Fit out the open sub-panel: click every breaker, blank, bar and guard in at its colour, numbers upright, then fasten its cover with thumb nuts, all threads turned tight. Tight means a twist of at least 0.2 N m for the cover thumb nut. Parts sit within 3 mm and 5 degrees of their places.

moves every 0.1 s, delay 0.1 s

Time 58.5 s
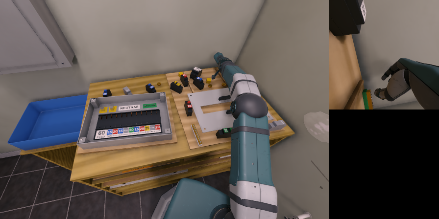C553 R598631455551565556462458583017t515525625i516569625m506544574e567583317 E529553

R519513514502501496500
R507506507
R502502503
hold
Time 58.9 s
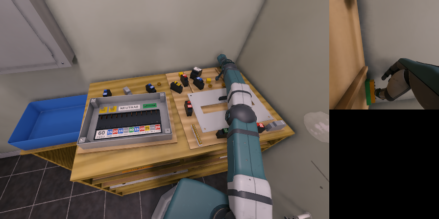C553 R605635460556561556461459583017t515525625i516569625m506544574e571603321 E529553

hold
R499507500500500502500t500501500i499501501
R499513500500501503500t500506499i500497500m500500499
R499516501500501503500t500501499i500498500m501500500
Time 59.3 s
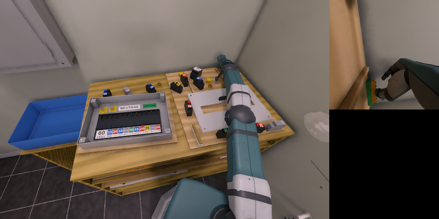C553 R605636461555561557462459583017t515525625i516569625m506544574e571604322 E529553

R499513500i500498500m501500500
R499507500500500500500t500498500m500500501
hold
hold
